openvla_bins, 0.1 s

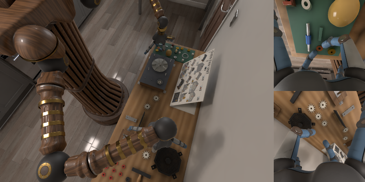R 107 249 763, 2 41 91, 32 -87 38, 44, tips 0 -32 179, 146 0 157, 0 32 179, -146 0 157. L 203 -404 1329, 3 41 91, 49 79 -37, 30, tips 0 25 163, 146 0 158, 0 -25 162, -144 0 160. Base. Camera 1938, -2 -41 -91

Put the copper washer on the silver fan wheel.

128 128 128 128 128 128 57 128 128 128 128 128 128 128 128 128 128 128 128 128 128 128 128 128 128 26 128 128 128 128 128 128 128 128 128 128 128 128 128 128 128
